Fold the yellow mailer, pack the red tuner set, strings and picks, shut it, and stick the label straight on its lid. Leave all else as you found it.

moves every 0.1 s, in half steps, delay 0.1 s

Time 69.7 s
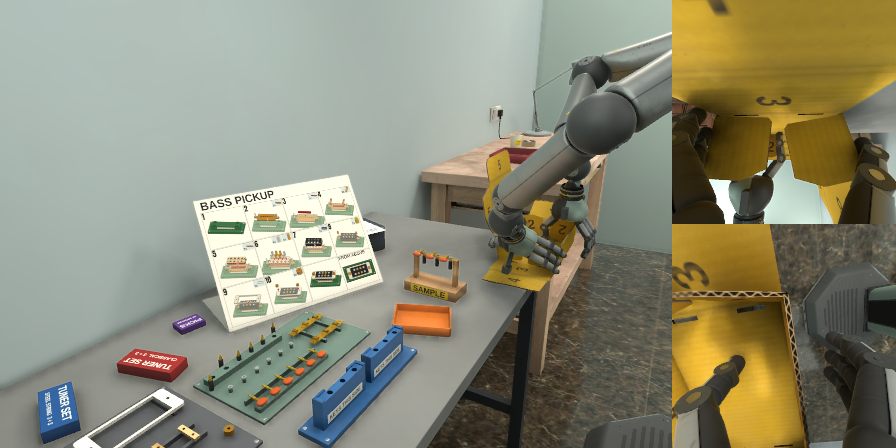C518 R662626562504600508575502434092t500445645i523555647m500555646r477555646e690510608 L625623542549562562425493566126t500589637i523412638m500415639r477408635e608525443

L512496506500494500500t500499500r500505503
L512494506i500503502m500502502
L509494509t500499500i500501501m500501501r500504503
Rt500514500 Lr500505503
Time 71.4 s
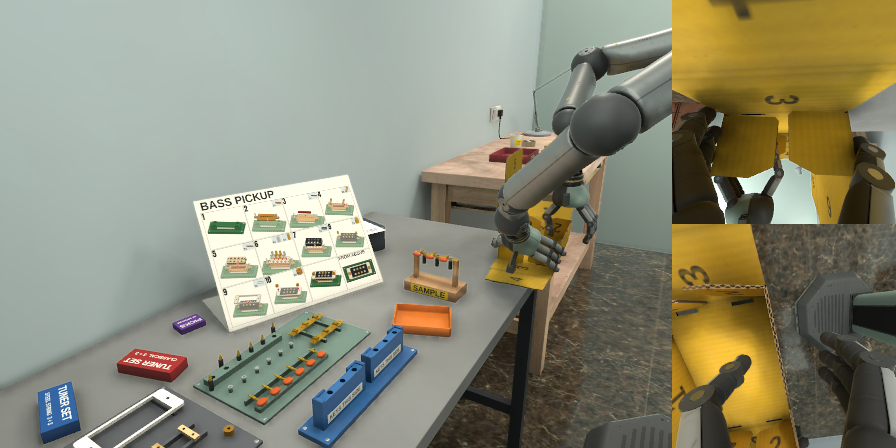C518 R663616562509599504578495438080t500451646i523549647m500548647r477548647e690503611 L627622543547562563423493563126t500585639i523419642m500422644r477415640e609526441

R498460514498492497500t500505500i500494500m500494500r500494500 L503498500500500500500i500501500m500499500
R498462514498494497500t500504500i500495500m500495500r500495500 Lr500503501
R496464515498496497500t500506500i500493500m500495500r500494500 L503500500i500499500m500499499r500503502
R498466514497496495500t500508500i500495500m500495500r500495500 Lt500498501i500499500m500498499
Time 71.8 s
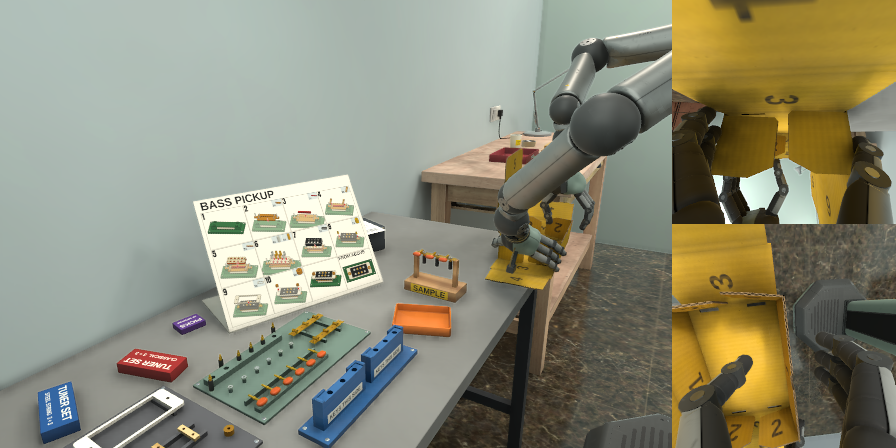C518 R662607565512599503581492443070t500454645i523543647m500542647r477543647e691497613 L627622543547562564423493563126t500586639i523419642m500421644r477415640e609526441

R500466517495500496500t500510500i500494500m500495500r500495500
R504468527495510496500t500505500i500495500m500495500r500495500 Li500499500
R510468537492522496500t500505500i500493500m500495500r500495500 Lr500503501
R516470550487538495500t500505500m500495500r500495500
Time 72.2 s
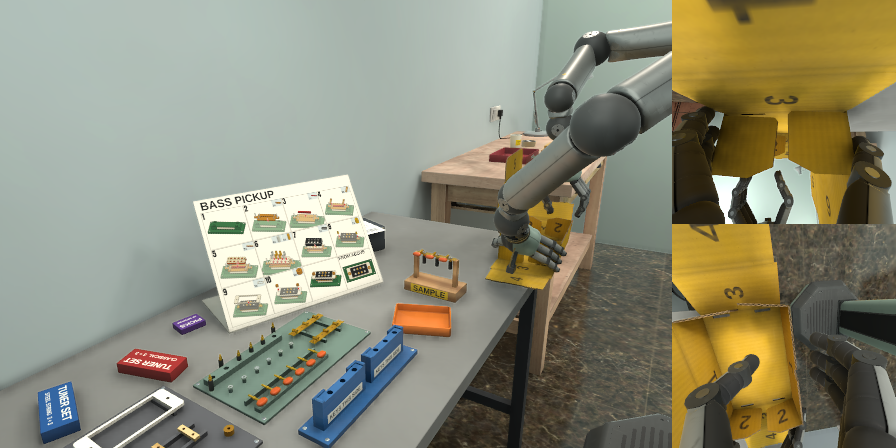C518 R662600570515599499579487440057t500462645i523537647m500537647r477537647e694493617 L627622543547562564423493563126t500586639i523418642m500420643r477414640e609526441

R524470561483552493500i500495500m500493500r500495500 Lt500499500i500499499r500502501
R528472571480562492500t500505500i500495500m500495500r500495500
R532474576477566495500t500505500i500495500m500495500r500495500e606500559 Lt500499501
R535480576475566496500t500505500i500495500m500495500r500495500e610502551
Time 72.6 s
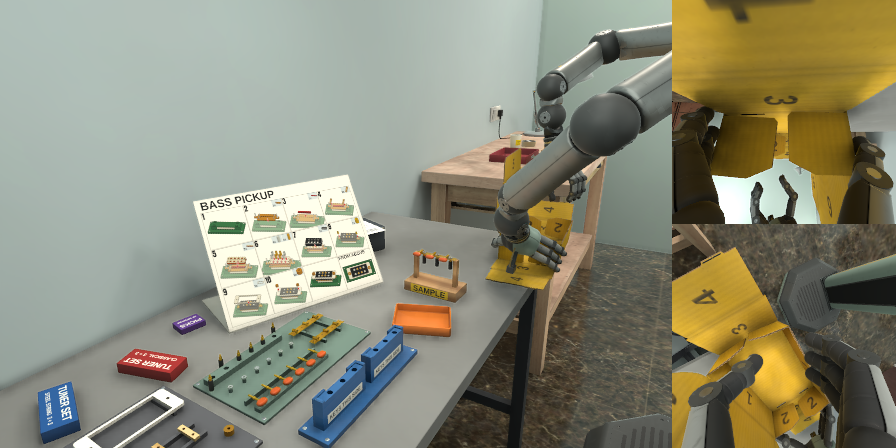C518 R666594584515597479547474416046t500467645i523531647m500531647r477532647e711491629 L627622543547562563423493563126t500586638i523417641m500419643r477414639e609526441

R534486572473562497500t500505500i500495500m500495500r500495500
R532494568473558500500t500505500i500495500m500495500r500495500
R532506568470556502500t500507500i500495500m500495500r500494500
R533520570461560508500i500495500m500495500r500495500 L502498499
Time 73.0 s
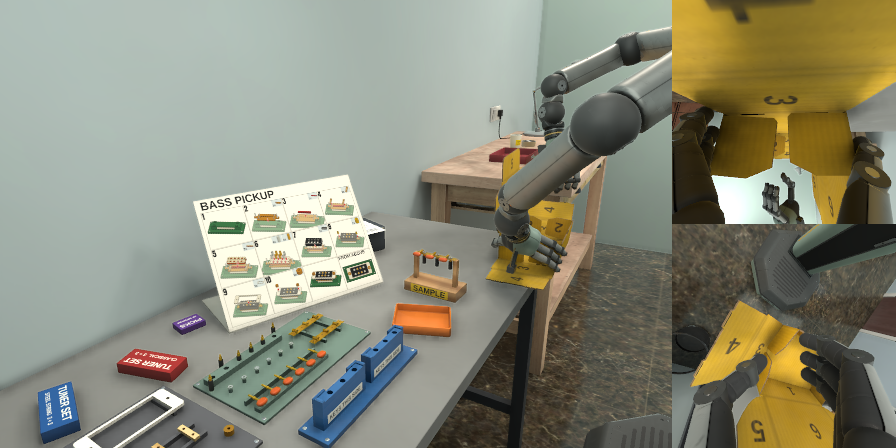C518 R672591599502589455506455411036t500472645i523525647m500526647r477526647e736493639 L627622543546562564423493563126t500587638i523417641m500419643r477413639e609526441

R536534570457564511500t500505500i500495500m500495500r500495500
R536540568458562513500t500505500i500495500m500495500r500494500
R531538561462558512500t500505500i500495500m500495500r500495500
R524530544471544511500t500505500i500495500m500495500r500494500
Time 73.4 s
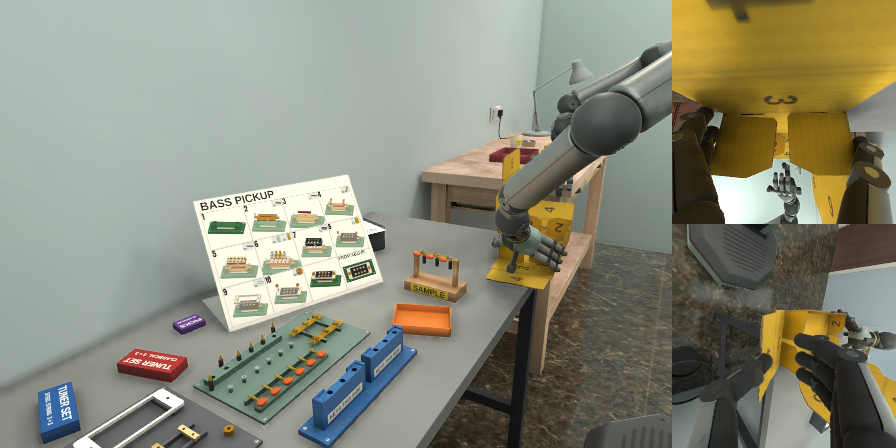C518 R679598615470571436473430434024t500478645i523520647m500520647r477520647e759501640 L627622543546562563423493563126t500587639i523417641m500419643r477413639e609526441

R516522526481528508500t500505498i500497499m500497499r500497499
R507510510492514503500t500511496i500494498m500494498r500494498
R500500500498504501500t500502500i500498500m500498500r500499500
Rt500503500i500499500m500499500r500498500
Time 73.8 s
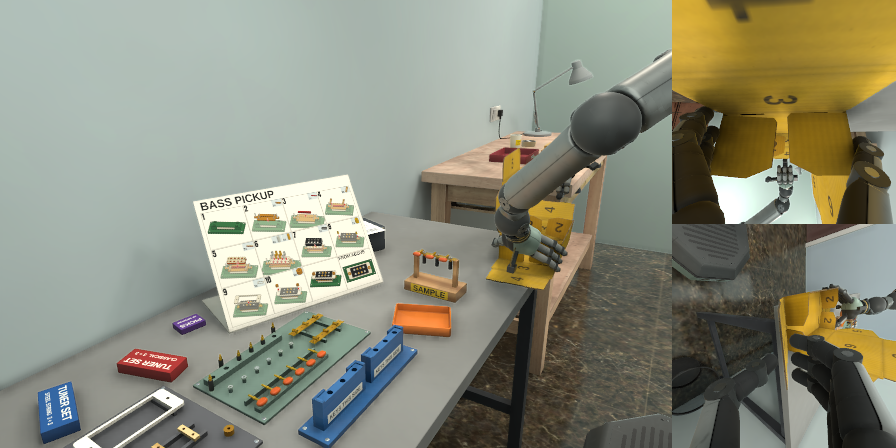C518 R681602620455561435465421449012t500485643i523514646m500515646r477514646e768507637 L627622543546562563423493563126t500587639i523417641m500419643r477413639e609526441

Rt500496502i500502501m500502501r500502501
Rt500498501i500501500m500500501r500501500
hold
R503500498 L502498496
L501498494
hold
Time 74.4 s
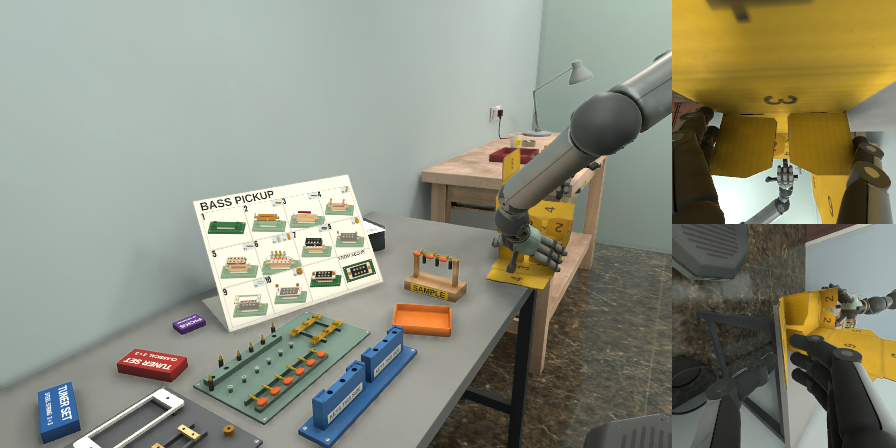C518 R681602620455561435465421449013t500484645i523515646m500515647r477515646e768507637 L627622543546562563423493563126t500587639i523417641m500419643r477413639e609526441

hold
R497532517492498506500
R492566530484496512500t500497500i500502500m500502499r500502500
R484570509485496510500t500494500i500505500m500506499r500505500
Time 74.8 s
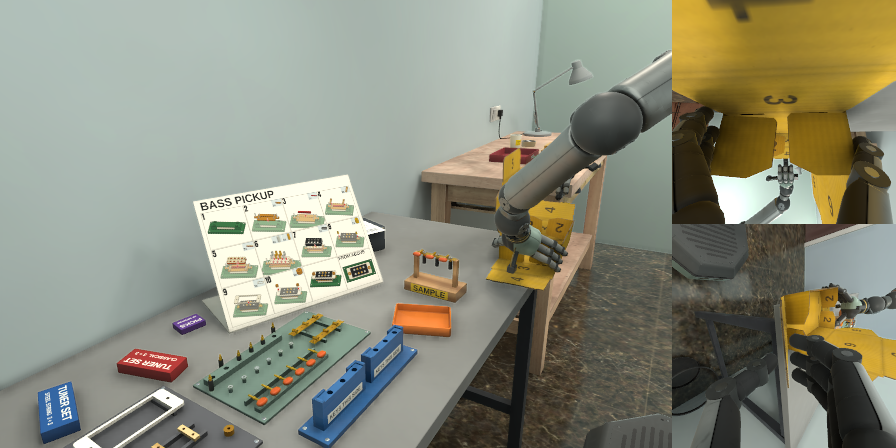C518 R681605622455559433467419451013t500484645i523515646m500515647r477515646e766509637 L627622543546562563423493563126t500587639i523417641m500419643r477413639e609526440

R476550480492498506500t500493500i500507500m500507499r500506500 L500500500
R474526460492500506500m500506500
R472502451490500507500
R471478452485500510500
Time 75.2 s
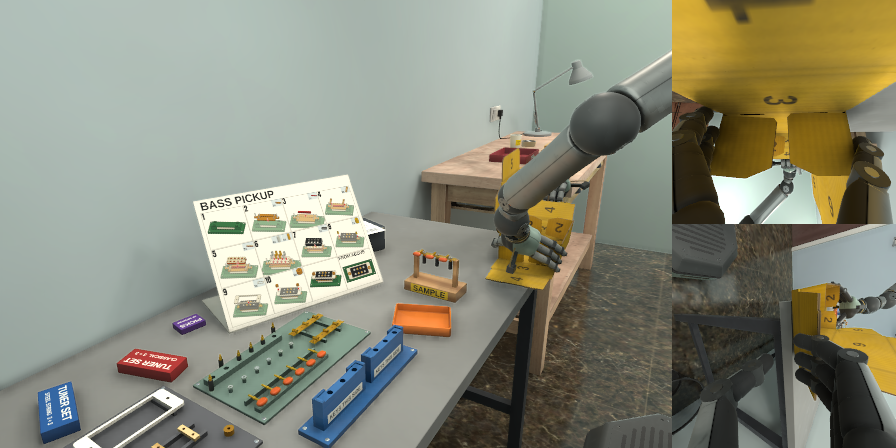C518 R676616619453549427473413459025t500478645i523521646m500520646r477520646e754520634 L627622543546562563423493563126t500587639i523417641m500419643r477413639e609526440

R469460456482500513500
R470452458482502513500
R471454457485502510500
R475466454492500506500
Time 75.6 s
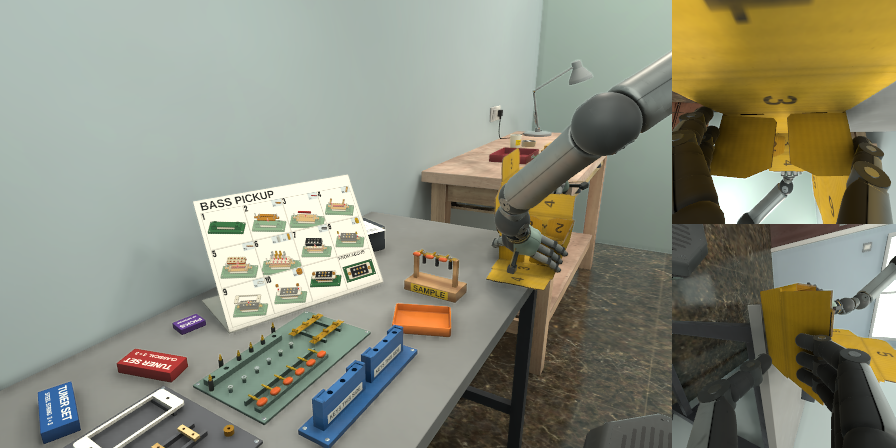C518 R669609610449536422480407470027t500477645i523522646m500522646r477521646e755523633 L627622543547562563423493563126t500587639i523417641m500419643r477413639e609526440

R472478454495500503500
R473494455e489508498
R473506458
R477514465
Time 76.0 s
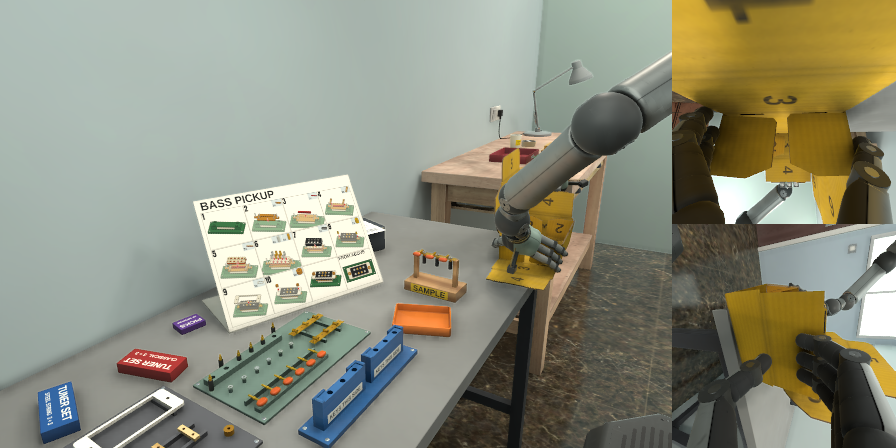C518 R663604600448531420483405475027t500477645i523522646m500522646r477521646e756524632 L627622543547562563423493563126t500587639i523417641m500419643r477413639e609526440

R485520472502500499500
R488518477513500493500r500501501
R490514480524500485500
R492504481534500476500
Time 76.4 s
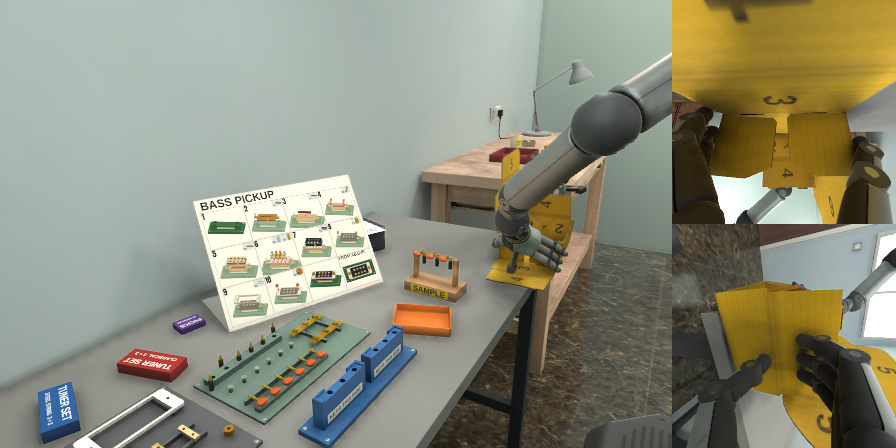C518 R659608594448534422481406471027t500477645i523522646m500522646r477522646e754526631 L627622543547562563423493563126t500587639i523417641m500419643r477413639e609526440

R494502485542500470500
R497500490530498481500
R502500496511498492500
Rr500498500
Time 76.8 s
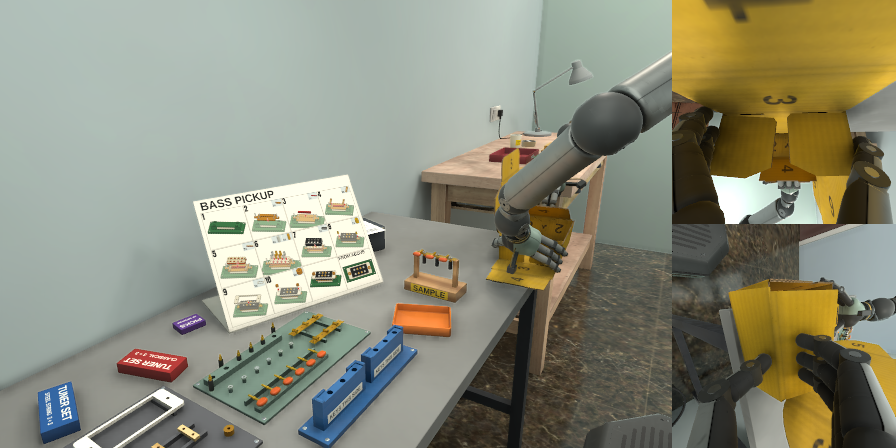C518 R657609591456560433468420450028t500477645i523522646m500522646r477523647e753520634 L627622543547562563423493563126t500587639i523417641m500419643r477413639e609526440

R503502498
R503502498503500498500
R502502496508500494500t500502499r500497499
R500504493515500490500t500505499i500498500m500498500r500495499
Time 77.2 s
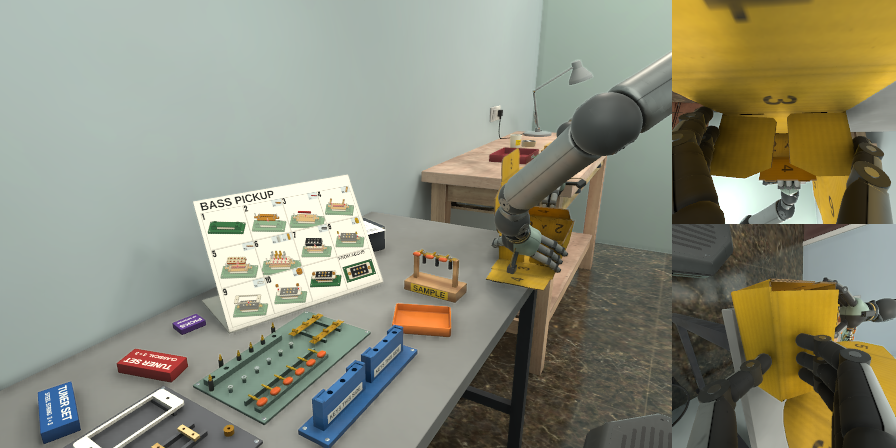C518 R657609592457562434467421448028t500477645i523522646m500522646r477524647e753519635 L627622543546562563423493563126t500587639i523417641m500419643r477413639e609526440

R499506488526500481500t500508497i500497499m500496499r500494498
R498506487534500476500t500508498i500496499r500494498
R498508487537500473500t500497501i500500501m500500501r500499500
R496510488541500471500
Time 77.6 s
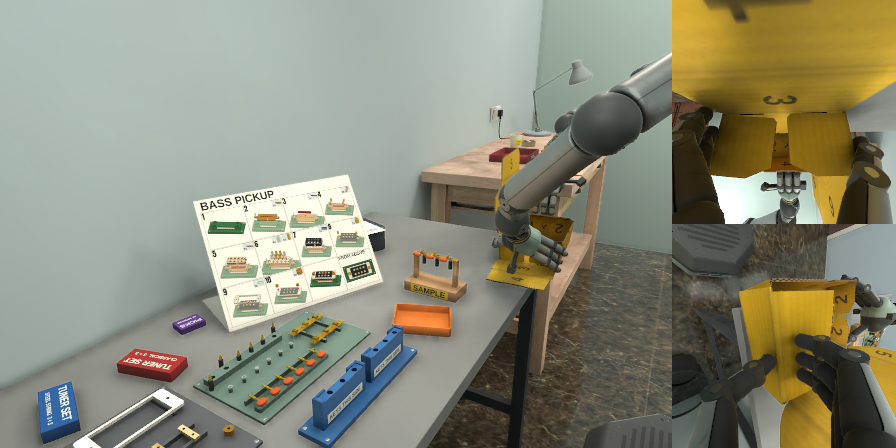C518 R657610590464576446458435436021t500482643i523521646m500521646r477521646e749517635 L627622543547562563423493563126t500587639i523417641m500419643r477413639e609526440

R496514488544500469500t500493503r500501501e405482491
R495518486546498467500t500494503i500501501e387486480
R496520491543498471500t500495502
R498524494537500476500t500499500
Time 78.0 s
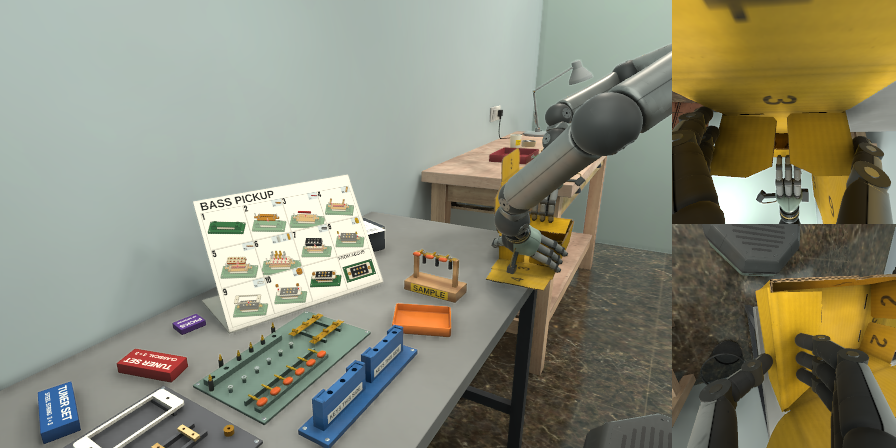C518 R656613588483595473448468421027t500477645i523521647m500521647r477521646e731513634 L627622543547562563423493563126t500587639i523417641m500419643r477413639e609526440

R502528499526500484500t500501499
R503534500515500490500m500502501r500502501
R506538501508500494500m500503501
R507536503t500503499i500501500m500501500r500499500
